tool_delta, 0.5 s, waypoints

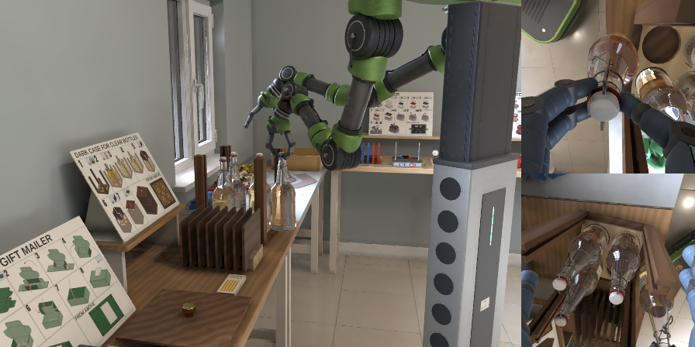R 12 250 2046, -18 98 -3, 98 18 -6, 126, tips 0 -75 145, 12 74 146, -12 74 146. L 74 325 1806, 8 100 -3, -94 9 33, 16, tips 0 16 145, 12 -17 147, -12 -17 146. Base. Camera 1414, 0 21 98, 100 1 0

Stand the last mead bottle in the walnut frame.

R500500499t500500500i500500500m500500500 L509580488500500501485t500470483i500525489m500521491 B500500500
